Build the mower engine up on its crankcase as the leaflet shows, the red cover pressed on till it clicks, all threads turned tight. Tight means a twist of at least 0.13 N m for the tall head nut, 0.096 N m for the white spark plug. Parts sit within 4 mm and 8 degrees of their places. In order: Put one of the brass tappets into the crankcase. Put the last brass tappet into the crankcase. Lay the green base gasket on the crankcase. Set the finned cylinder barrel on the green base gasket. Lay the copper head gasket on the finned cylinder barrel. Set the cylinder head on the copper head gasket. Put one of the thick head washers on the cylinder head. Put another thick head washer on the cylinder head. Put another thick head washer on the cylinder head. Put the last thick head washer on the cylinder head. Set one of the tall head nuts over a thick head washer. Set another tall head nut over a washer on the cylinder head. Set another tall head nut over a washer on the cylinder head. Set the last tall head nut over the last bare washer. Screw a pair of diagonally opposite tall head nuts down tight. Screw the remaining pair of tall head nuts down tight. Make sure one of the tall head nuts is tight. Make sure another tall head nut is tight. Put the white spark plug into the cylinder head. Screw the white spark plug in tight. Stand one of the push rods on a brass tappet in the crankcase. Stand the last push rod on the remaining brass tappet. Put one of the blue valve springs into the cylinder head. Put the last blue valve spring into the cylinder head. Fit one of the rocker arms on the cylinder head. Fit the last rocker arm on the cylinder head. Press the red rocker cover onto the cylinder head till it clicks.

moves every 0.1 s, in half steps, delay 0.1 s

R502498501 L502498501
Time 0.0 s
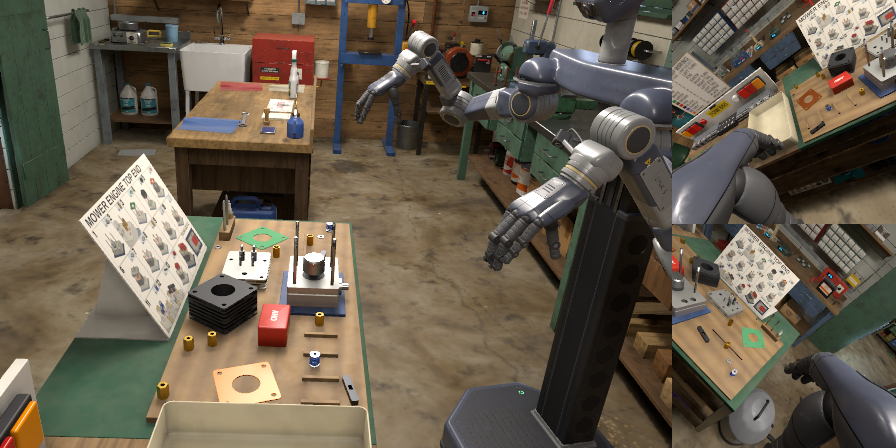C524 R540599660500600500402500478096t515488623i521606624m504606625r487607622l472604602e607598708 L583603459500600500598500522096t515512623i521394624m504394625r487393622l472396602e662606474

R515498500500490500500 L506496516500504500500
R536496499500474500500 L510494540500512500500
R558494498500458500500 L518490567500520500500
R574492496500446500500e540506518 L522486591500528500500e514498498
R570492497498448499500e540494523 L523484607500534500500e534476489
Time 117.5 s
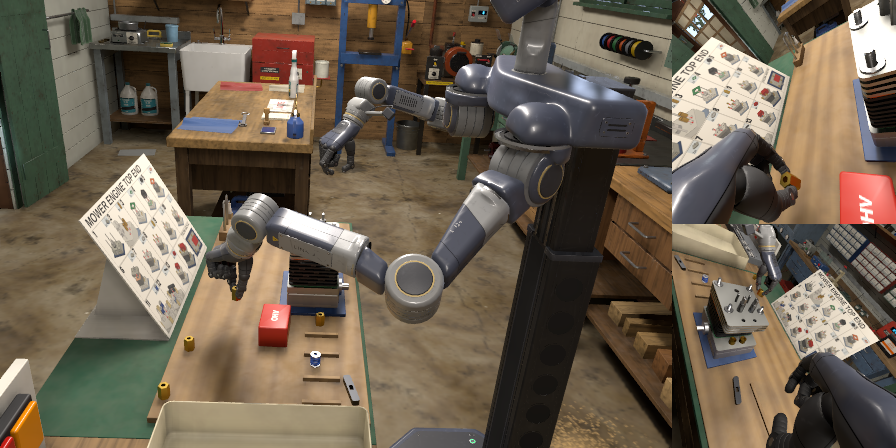C524 R510625609500600500418500442015t517526606i517568608m507544574r490540566l479539560e591596668 L463648514500600500556500417004t515466624i516438625m507456566r490460559l479460553e538616450

L553424581501504498500
R503498499 L553424581e470470513
L553424581500504500500m500499498r499499499l500499499e466464517
L556430585500504500500e462462526
L558436586
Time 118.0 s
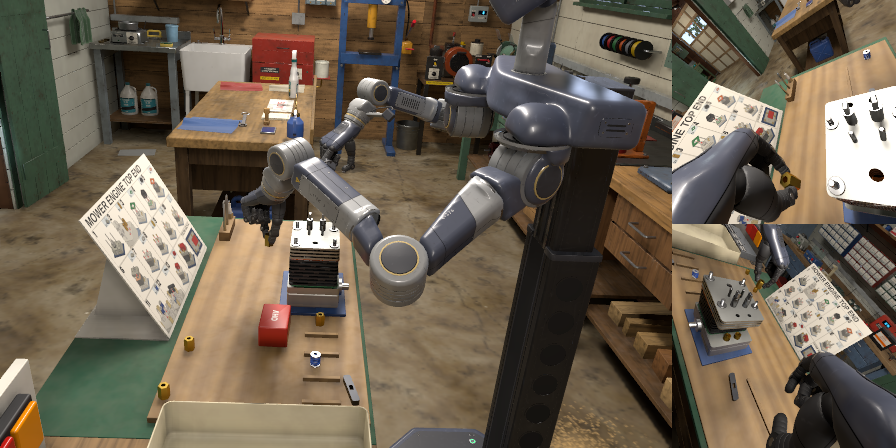C524 R510625610500600500418500442015t517526606i517568608m507544574r490540566l479539560e592596668 L476630535500600499553500415004t515466624i516438625m507455563r490459557l478458552e530608454

L555454582501504498500r500499499l500500499
L548470573
R501500498 L536488552
L522500530502502501500
L510504511
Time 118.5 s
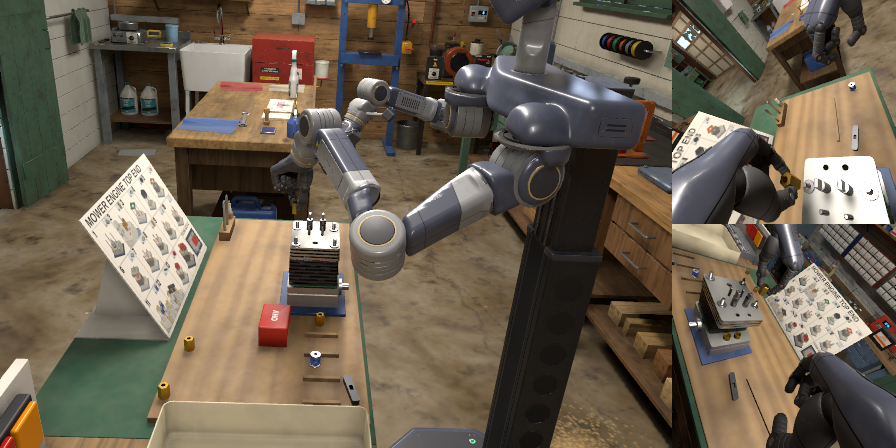C524 R510625610500600500418500442015t517526606i517568608m507544574r490540566l479539560e592596668 L487623552500600500551500414004t515466624i516438625m507455563r490458556l478458551e524604463

hold
hold
hold
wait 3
R503498497 L502498495
hold
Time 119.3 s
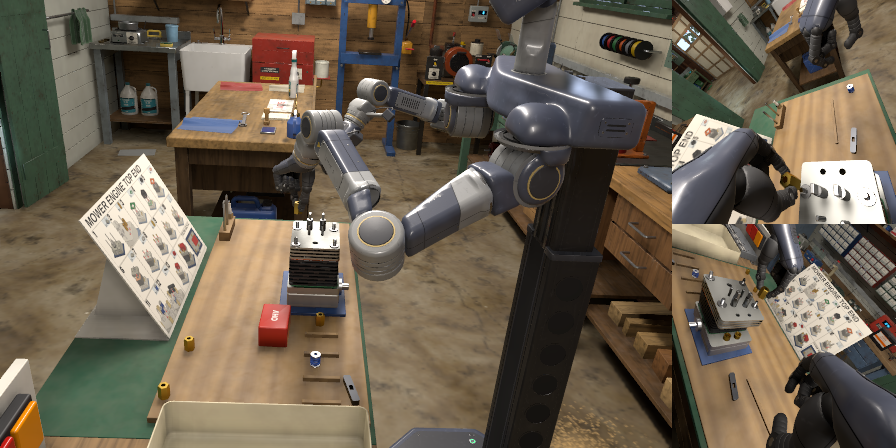C524 R510625610500600500418500442015t517526606i517568608m507544574r490540566l479539560e592596668 L487624553500600500551500414004t515466624i516438625m507455563r490458556l478458551e524605463

hold
R502500496
hold
L503502499
L503506497
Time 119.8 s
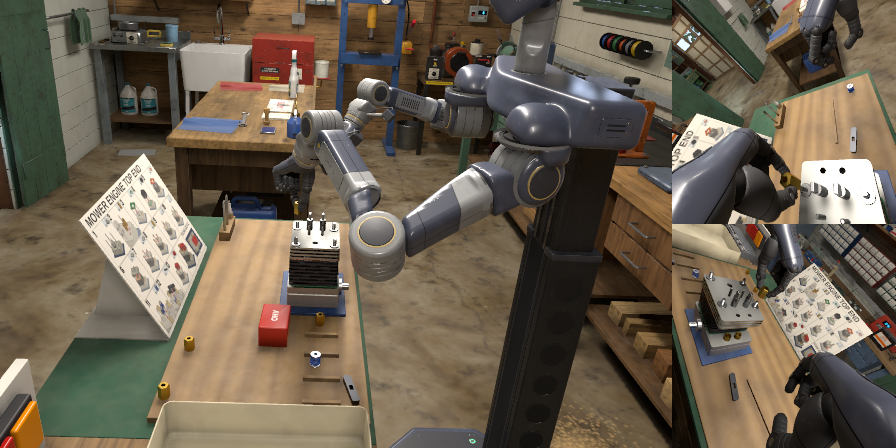C524 R510625609500600500418500442015t517526606i517568608m507544574r490540566l478539560e592596668 L487624553500600500551500414004t515466624i516438625m507455563r490458556l478458551e524605463

L504508495502500501500
L502508495504500502500
L502510495504500502500
L502510495504500502500
R503498499 L502510496
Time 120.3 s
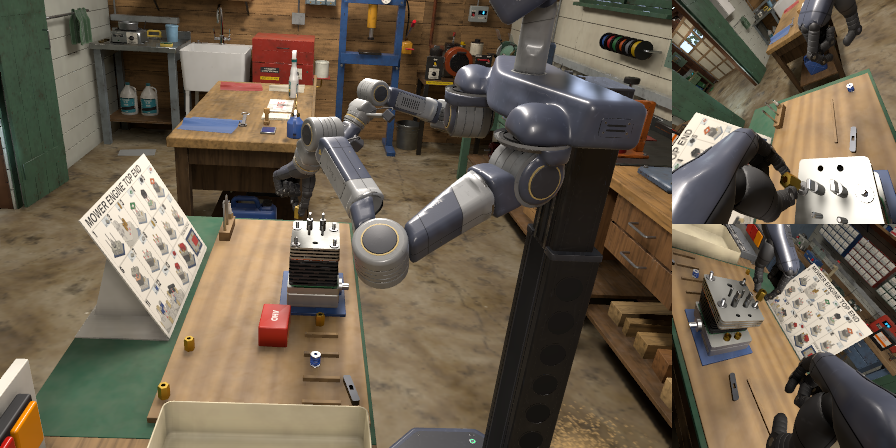C524 R510625609500600500418500442015t517526606i517568608m507544574r490540566l479539560e592596668 L487627552499600503551503414004t515466624i516438625m507455563r490458556l478458551e527608462

L503510497502500501500
L503510497
L502510496
L501510498e502500496
L501498498
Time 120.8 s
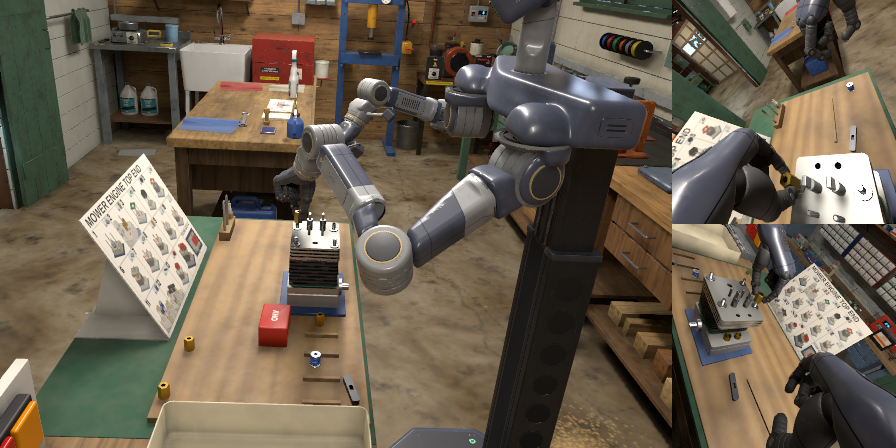C524 R510625610500600500418500442015t517526606i517568608m507544574r490540566l479539560e592596668 L487630552499600503551503414004t515466624i516438625m507455563r490458556l478458551e528610461

hold
L503496499
hold
hold
L503498497
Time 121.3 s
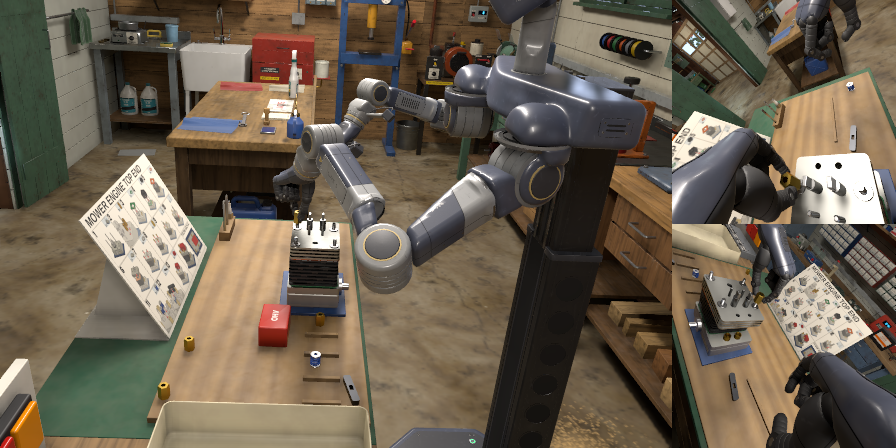C524 R510625610500600500418500442015t517526606i517568608m507544574r490540566l479539560e592596668 L487629552499600503551503414004t515466624i516438625m507455563r490458556l478458551e527609461

Lt503487496r500499500
L501492498
L503482499
L503474497
L503474497
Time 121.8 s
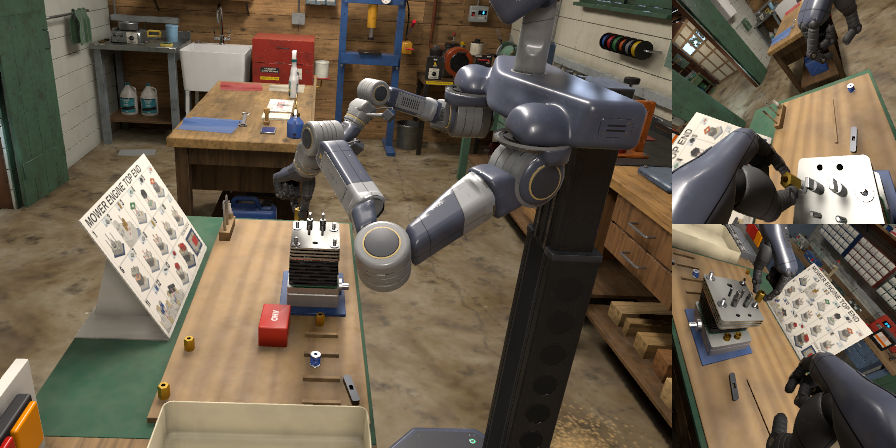C524 R510625610500600500418500442015t517526606i517568608m507544574r490540566l479539560e592596668 L487626552499600503551503414004t516466624i516438625m507455563r490457556l478458551e526607461

L503482499
hold
hold
L502498496
L502500496
L502506496
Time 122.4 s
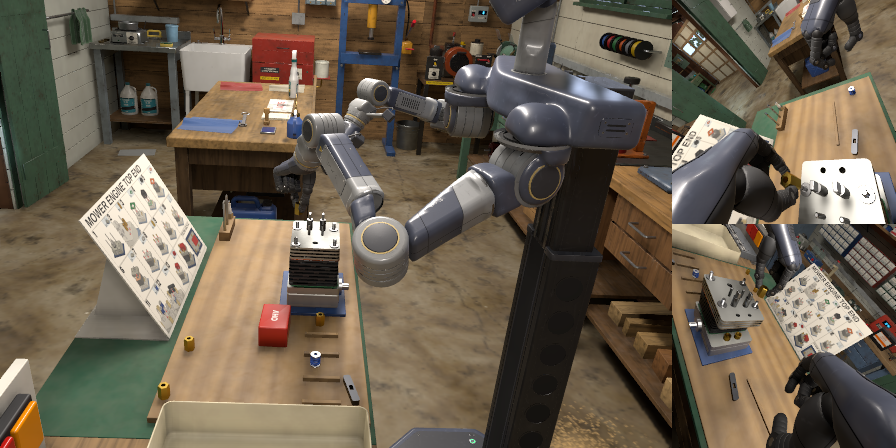C524 R510625610500600500418500442015t517526606i517568608m507544574r490540566l479539560e592596668 L487624552499600503551503414004t516466624i516438625m507455563r490457556l478458551e526606461

L501510498
L501510498499500502500t500487496
L502510496
L502510496
L503510497
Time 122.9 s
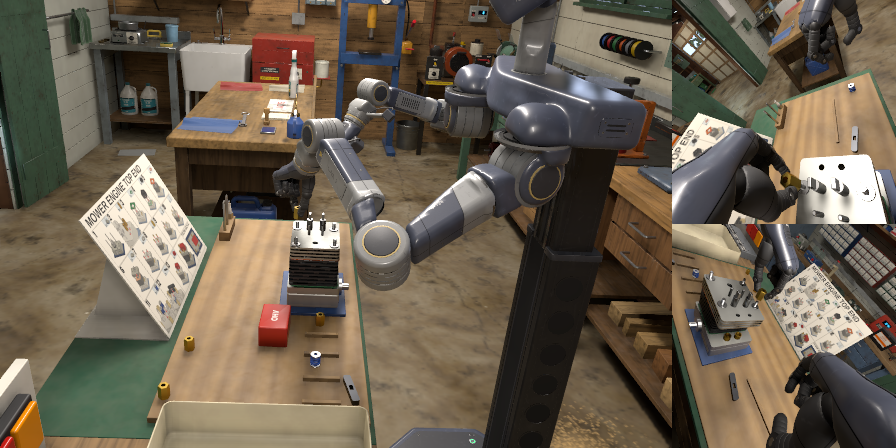C524 R510625610500600500418500442015t517526606i517568608m507544574r490540566l479539560e592596668 L487627551498600503551503414004t515466624i516438625m507455563r490457556l478458551e527608461

L503510497
L503508499
L501508498
L501510498
L503512497
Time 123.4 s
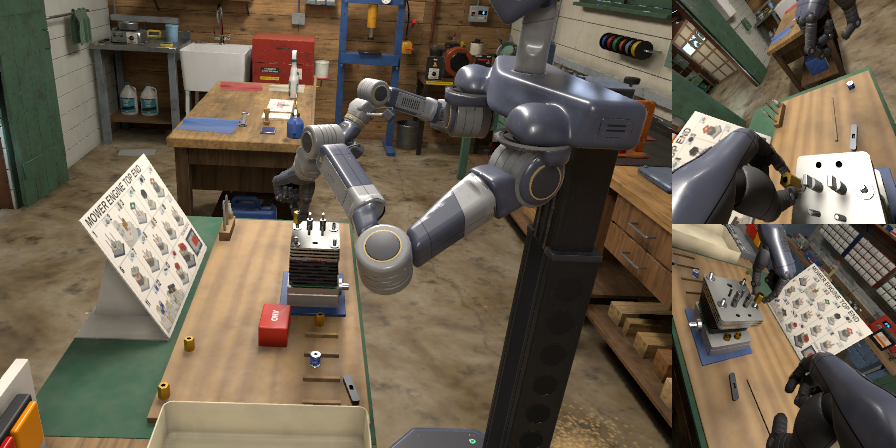C524 R510625610500600500418500442015t517526606i517568608m507544574r490540566l479539560e592596668 L487630552498600503551503414004t515466624i516438625m507455563r490457556l478458551e528610461

L503510497
hold
L502500496
hold
L503500497
Lt502490497i502512496
Lt501496499i501505499
L502498496t500501500i500499500
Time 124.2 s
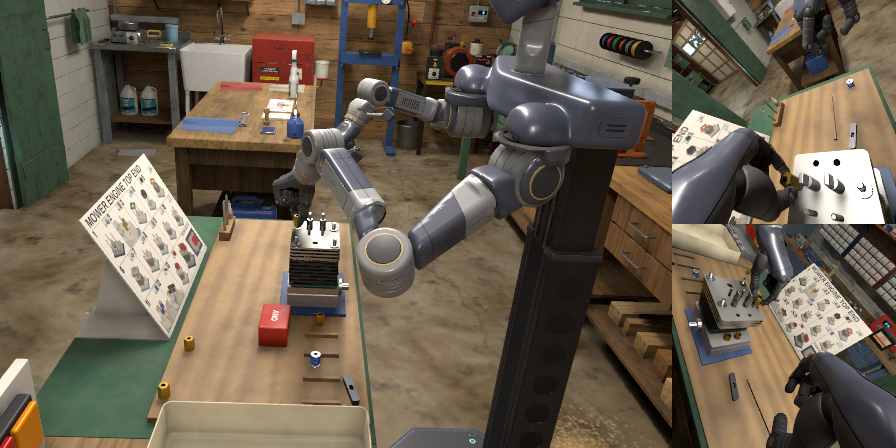C524 R510625610500600500418500442015t517526606i517568608m507544574r490540566l479539560e592596668 L487631552498600503551503414005t515466624i516437625m507455563r490457556l478458551e528611461

Lt500502500i500498500
Lt500503500i500498500
Lt500504500i500497500
hold
L503498499t500503500i500499500m500501502r500501502l500501501
Lt500503500m500501506r500503503l500501504
